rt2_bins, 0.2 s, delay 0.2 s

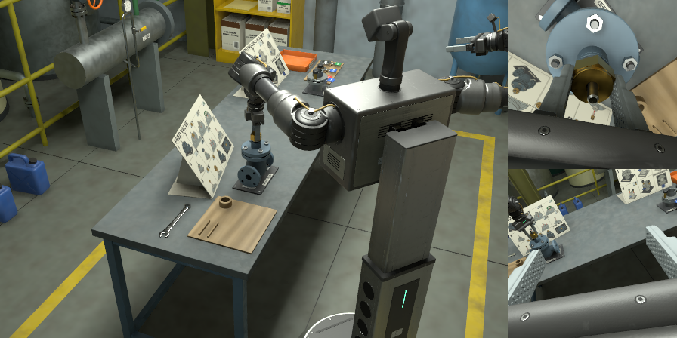R 334 -521 1393, 82 49 -29, 50 -87 -4, 110. L 636 162 1018, 0 0 -100, -97 23 0, 40. Base. Camera -1101 979 2118, 76 -35 -55, -42 -91 0

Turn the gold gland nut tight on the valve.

0 128 128 128 128 128 128 0 128 128 128 128 128 128 185 128 128 128
